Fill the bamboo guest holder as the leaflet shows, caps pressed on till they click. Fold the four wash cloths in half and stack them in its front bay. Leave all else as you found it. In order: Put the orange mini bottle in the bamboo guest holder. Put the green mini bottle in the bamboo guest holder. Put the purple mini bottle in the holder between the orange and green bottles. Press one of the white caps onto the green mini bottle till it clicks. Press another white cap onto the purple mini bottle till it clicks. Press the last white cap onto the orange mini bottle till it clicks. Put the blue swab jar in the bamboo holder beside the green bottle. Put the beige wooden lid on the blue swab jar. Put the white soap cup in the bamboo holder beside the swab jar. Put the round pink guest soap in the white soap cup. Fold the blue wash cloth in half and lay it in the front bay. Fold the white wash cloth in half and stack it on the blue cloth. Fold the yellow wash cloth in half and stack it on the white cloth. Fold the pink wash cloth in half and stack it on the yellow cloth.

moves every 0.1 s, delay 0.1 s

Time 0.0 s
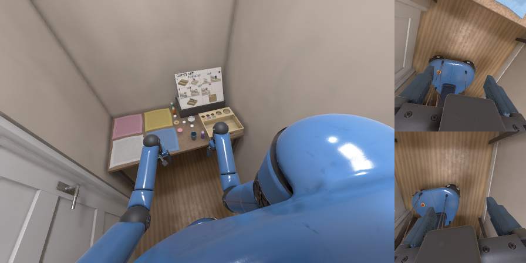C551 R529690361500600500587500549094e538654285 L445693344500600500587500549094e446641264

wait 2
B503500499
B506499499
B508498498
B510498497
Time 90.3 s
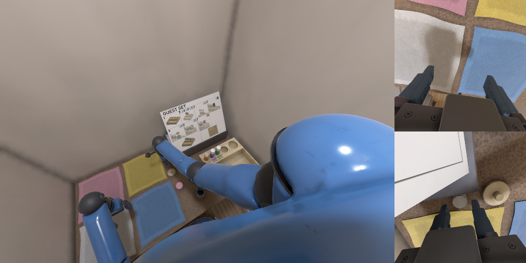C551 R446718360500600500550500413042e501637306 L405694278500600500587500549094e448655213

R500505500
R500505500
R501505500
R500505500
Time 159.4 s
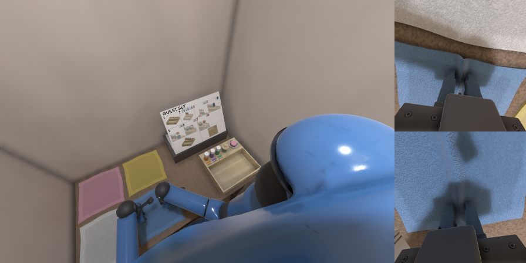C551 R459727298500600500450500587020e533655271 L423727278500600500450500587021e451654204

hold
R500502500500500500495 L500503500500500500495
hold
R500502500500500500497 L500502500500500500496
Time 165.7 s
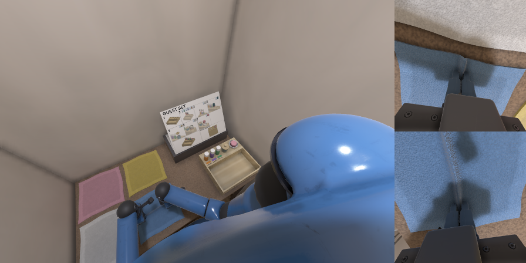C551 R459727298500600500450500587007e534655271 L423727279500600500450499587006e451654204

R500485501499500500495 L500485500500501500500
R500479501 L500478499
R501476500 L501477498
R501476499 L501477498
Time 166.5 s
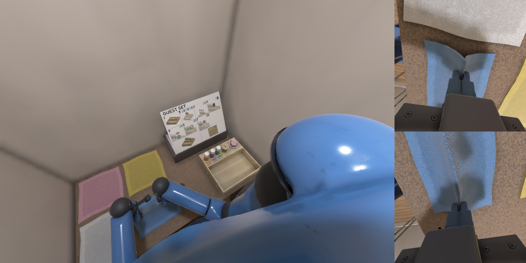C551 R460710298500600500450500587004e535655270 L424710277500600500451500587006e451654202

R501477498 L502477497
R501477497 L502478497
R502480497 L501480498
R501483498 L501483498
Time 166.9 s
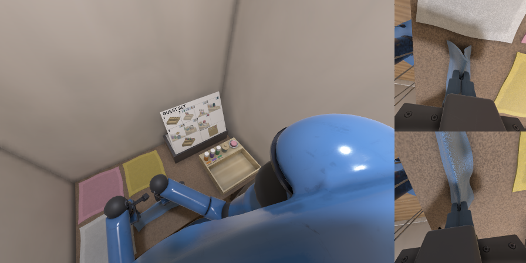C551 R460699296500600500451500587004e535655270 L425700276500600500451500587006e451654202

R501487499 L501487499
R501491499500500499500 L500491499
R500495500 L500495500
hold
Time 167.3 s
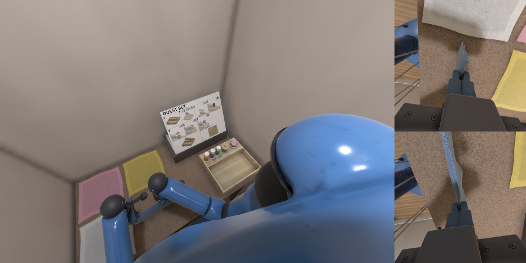C551 R461693296500600500451500587004e534655271 L425693276500600500451500587006e451654202

R500500500
hold
hold
hold
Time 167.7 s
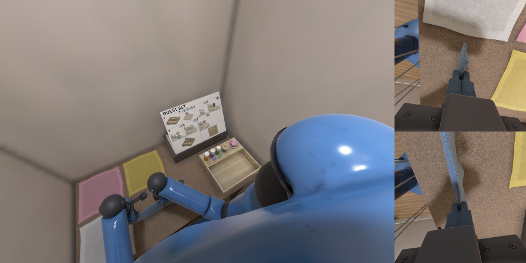C551 R461693296500600500451500587004e534655271 L425693276500600500451500587006e451654203

hold
hold
hold
hold
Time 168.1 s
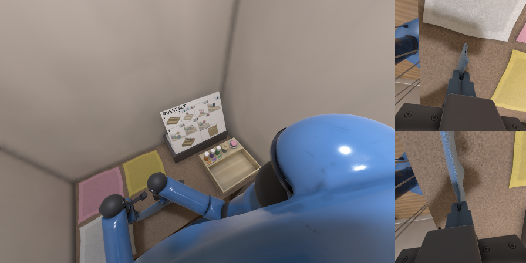C551 R461693296500600500451500587004e534655271 L425693276500600500451500587006e451654203

hold
hold
hold
hold
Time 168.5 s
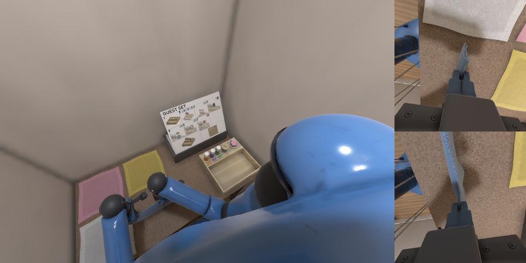C551 R461693296500600500451500587004e534655271 L425693276500600500451500587006e451654203

hold
hold
hold
hold
B499498500
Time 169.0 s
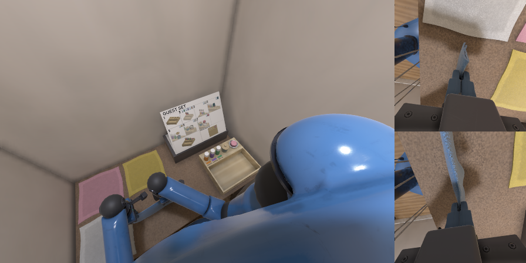C551 R461693296500600500451500587004e534655271 L425693276500600500451500587006e451654203

B496493500
B492487500
B488481500
B485475501
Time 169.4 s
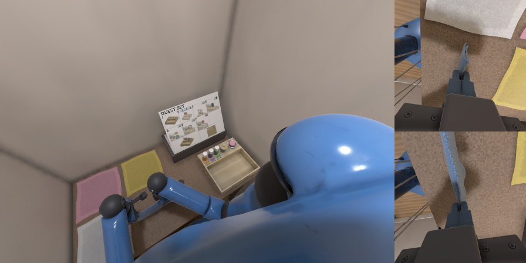C551 R462693296501600500451501587004e534655271 L426694275500600500451500587006e452654202

B481470501
B479466500
B477462500
B476460501
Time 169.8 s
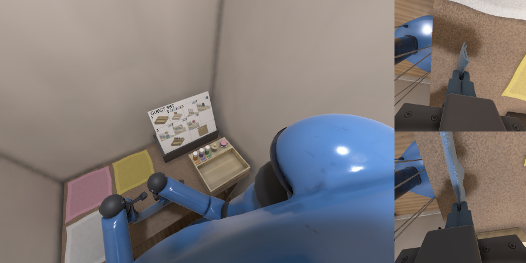C551 R461693296500600500451500587004e531655271 L425693276500600500451500587006e449654203

B475459501
B475458501
B474458501
B475460501
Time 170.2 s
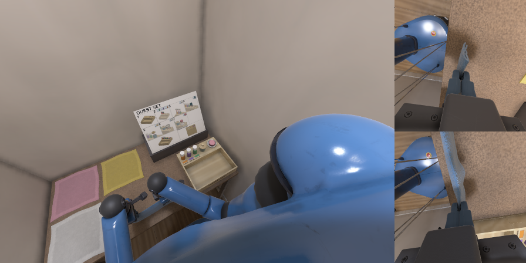C551 R461693296500600500451500587004e531655271 L425693276500600500451500587006e448654203

B478464501
L499500499 B480467500
B482471500
B486476501
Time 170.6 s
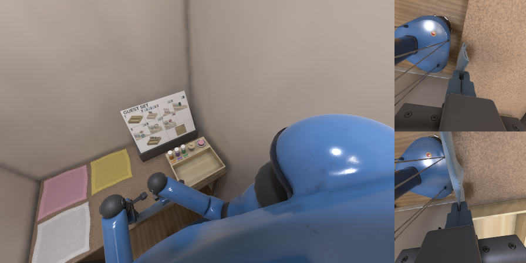C551 R461693296500600500451500587004e533655271 L425693275500600500451500587006e451654202

B490483501
B493489500
B496495500
hold
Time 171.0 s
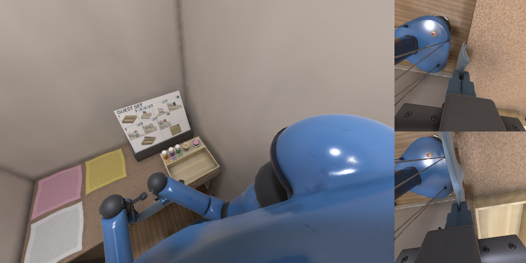C551 R460693296500600500451500587004e533655271 L425693275500600500451500587006e450654202

hold
hold
hold
hold
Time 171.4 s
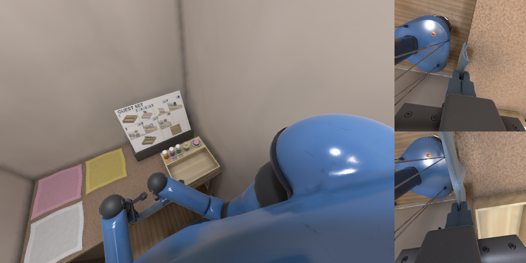C551 R461693296500600500451501587004e534655271 L425693275500600500451500587006e452654202

hold
hold
hold
R505500503 L505500503
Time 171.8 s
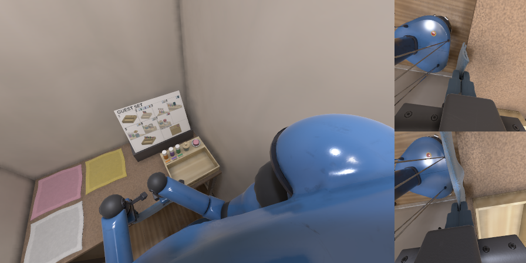C551 R461693296500600500451500587004e533655271 L425693275500600500451500587006e451654202

R512500507 L512500507
R520501511 L519501511
R526501514 L525501514
R528501515 L528501515
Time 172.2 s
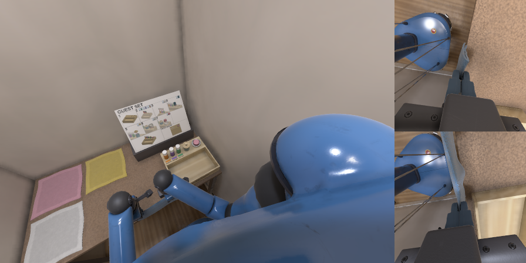C551 R468693299500600499451501587004e538655270 L432694279500600500451500587006e450654203

R528501516 L528501516
R527502516 L527501516
R527502515 L527501516
R528501515 L528501516
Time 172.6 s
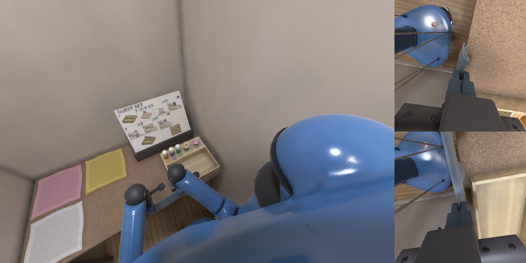C551 R480694306500600499451500587004e545655266 L444694286499600499451500587006e447655208

R528501515 L528501516
R528501515 L528501515
R528501516 L528501516
R527501516 L527501516
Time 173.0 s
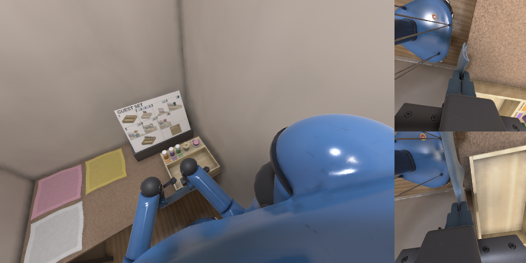C551 R492695313500600499451501587004e549654261 L456695293499600499451500587006e446655215

R527501516 L527501516
R527501515501501499500 L528500516
R528502515 L528500516
R528501516 L527501515
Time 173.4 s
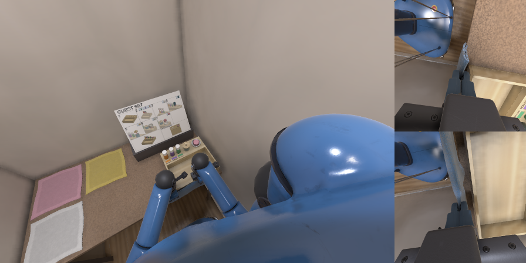C551 R506695321500600500451500587004e549654256 L470695301499600499451500587006e450654226

R527501516 L527501515
R527501516 L527501516
R526502517 L526502517501501499500
R519506521 L519506521
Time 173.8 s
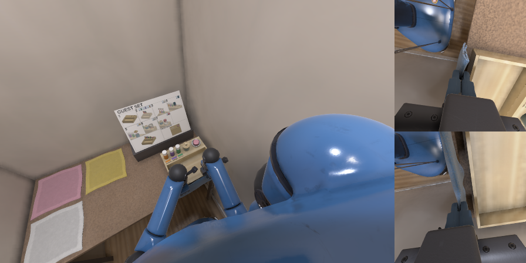C551 R517696328500600500451500587004e546654255 L481696307500600500451500587006e453653233

R510510525 L510509525
R499512526 L499512526
R490514525500500500500 L490514526
R486514525 L486514525
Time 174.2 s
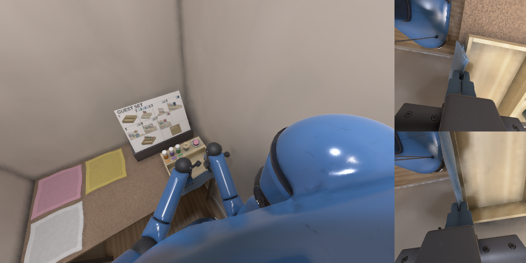C551 R519702340500600500451500587004e542655264 L483702320500600500452500588006e456650244

R486513524 L485513525
R486512524 L486513524
R486513525 L486512525
R486513525 L486512525
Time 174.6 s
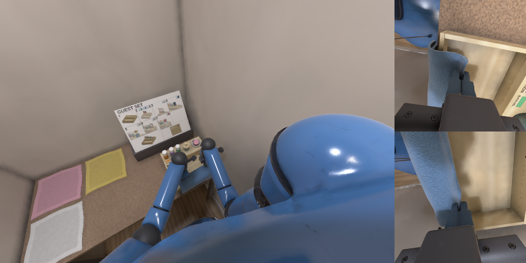C551 R513707349501600500451501587004e539655273 L477707329500600500452500588006e457647251

R487513524 L487513524
R488514521 L488514521
R490514516 L490514517
R493511511 L493511512
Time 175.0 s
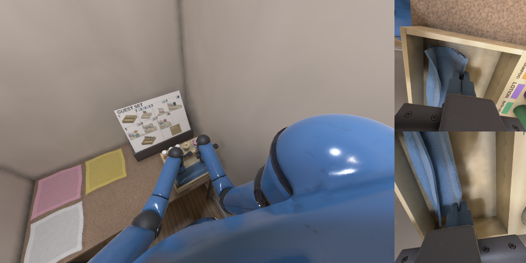C551 R508713359500600500451501587004e535654283 L472713339500600500452500587006e456642261

R496507507 L496507507
R498503504 L498503503
hold
hold
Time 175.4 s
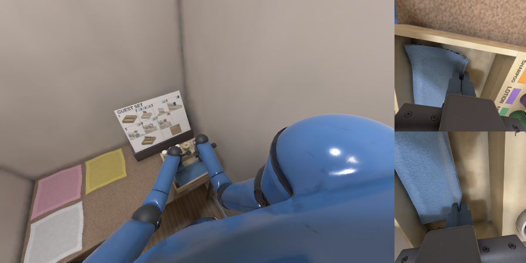C551 R506716363500600500451500587004e533653288 L470716342500600500452500588006e456640266

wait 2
R500501501 L500501501
R499502502 L499502503
R499502503 L498503504
R498503503 L498503503
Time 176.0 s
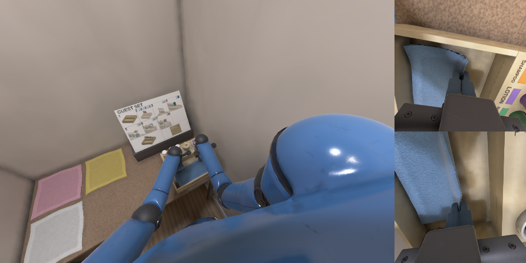C551 R506717363500600500451500587004e533653288 L470717343500600500452500588006e456639266

R498503504 L498503503
R498503504 L498503504
R498503504 L499503503
R498504503 L499503503
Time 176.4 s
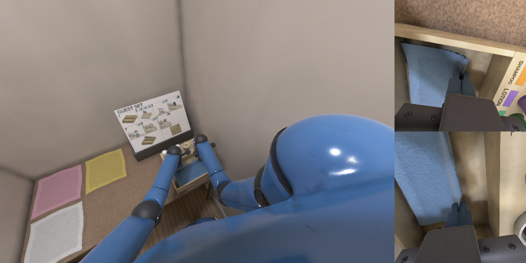C551 R505718365500600500451500587004e532652290 L469718345500600500452500587006e456637269

R499504503 L498504503
R499503503 L498504504
R498503503 L498503504
R498503504 L498503504500499501500
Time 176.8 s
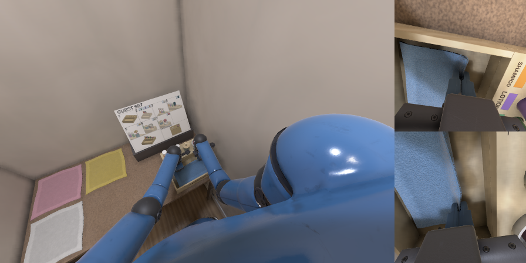C551 R504720366500600500451500587004e532651292 L468720347500600500452500587006e456635272

R498504503 L498504503
R499504502 L499504503500500500500
R499503502 L499504502
R499503502 L499502502
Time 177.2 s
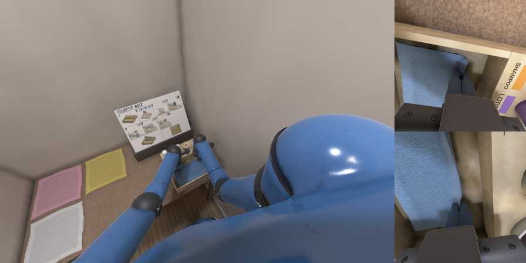C551 R503722368500600500451500587004e531651294 L467722348500600500451500587006e456632275

L499501501
hold
hold
R500501499500500500520 L500500500500500500518
hold
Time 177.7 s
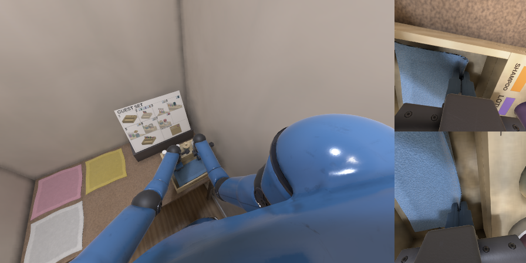C551 R503722368500600500451500587004e531651294 L467723348500600500451500587006e456632276

hold
hold
hold
L500500499
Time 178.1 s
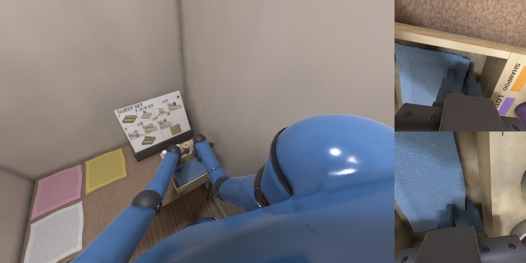C551 R503723368500600500451500587024e531651294 L467723348500600500451500587024e456632276

hold
hold
R500500500
hold
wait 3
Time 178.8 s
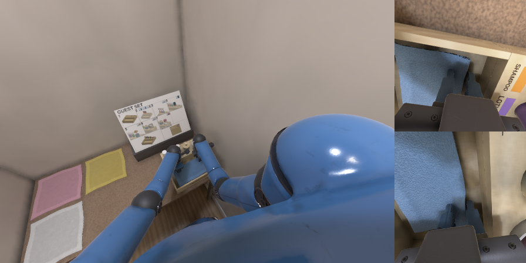C551 R503723368500600500451500587024e531651294 L467723348500600500451500587024e456632276

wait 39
R500491500 L500491500
R500481501 L499481501
R499469502500500501500 L499469502
R497461501 L497461501
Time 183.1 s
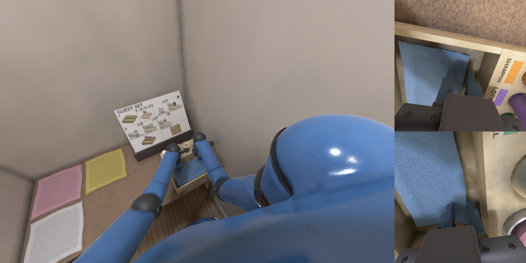C551 R503715368500600500451500587024e531651293 L467715349500600500451500587024e455635272

R489466494 L489466494
R480476485499500500503 L479477485499501500503
R471487478 L471488478
R466496473500500500504 L466495474500500500504
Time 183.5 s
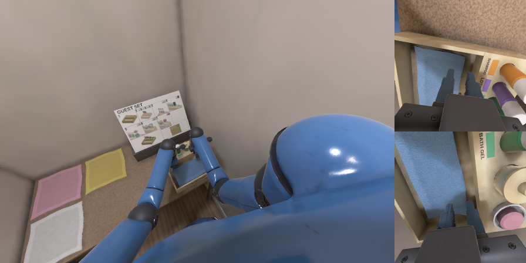C551 R494703363499600500451500587024e529651291 L458703343500600500452500588027e451641263

R465499471 L465499472
R465498472 L465500471
R466499472 L465500471
R466500472499500500503 L465499472499500500503
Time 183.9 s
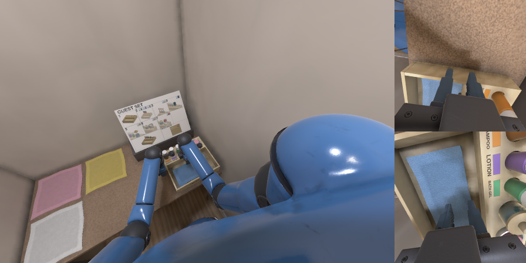C551 R481703352500600500451499587028e528652288 L445703332500600501452500588028e447647254

R466499473 L466499473
R465499473 L466500473
R465499472 L465500473
R465499472500500501503 L465500472500500501503
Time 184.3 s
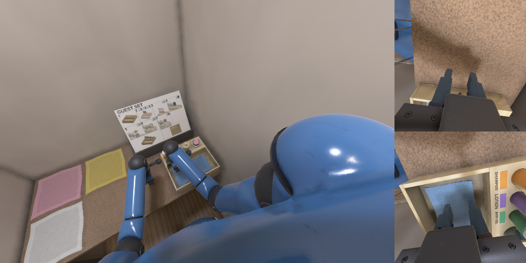C551 R465703340500600500451500587031e524652285 L429703320501600500452500588031e443651242

R466501472 L466502472
R467504472 L466504472
R467507472 L466507472
R467509472 L467510473499500500503
